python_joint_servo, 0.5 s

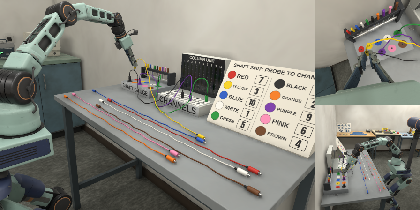R joints -35 47 -18 51 4 54 34, 732 313 172, 50 7 -86, -11 -98 -14, 13. Torso joints 223. Base. Camera -111 -848 402, 63 70 -33, 75 -66 3
arm.servo_j([-0.618, 0.818, -0.309, 0.894, 0.075, 0.946, 0.587])
arm.gripper.move(0.013)
torso.move(0.223)
base.move(0.000, 0.000, 0.000)

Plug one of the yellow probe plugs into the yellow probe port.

arm.servo_j([-0.638, 0.909, -0.334, 0.984, -0.032, 0.640, 0.462])
arm.gripper.move(0.000)
